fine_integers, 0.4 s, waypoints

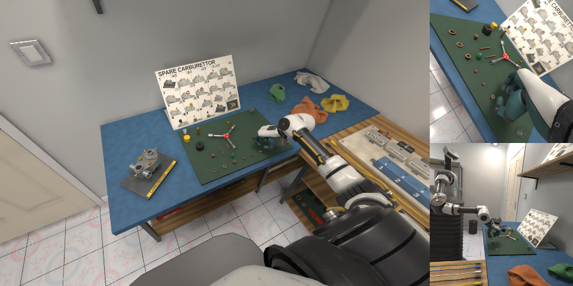R 446 -467 50, 0 0 -100, 88 47 0, 6, tips 18 32 106, 18 62 108, 7 44 74, -10 40 66, -21 40 59. Base. Head -26 49. Camera 68 -40 694, 58 -28 -76, -43 -90 0
44578,-46733,5025,16228,26877,65,569,1787,3216,10623,1830,6183,10833,663,4386,7363,-958,4016,6562,-2107,3954,5946,0,0,0,-4484,8511

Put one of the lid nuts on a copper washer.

44701,-46447,1345,15922,27037,37,581,1786,3162,10656,1828,6181,10827,663,4389,7375,-962,4057,6578,-2084,3958,5952,-2,1,2,-4463,8507
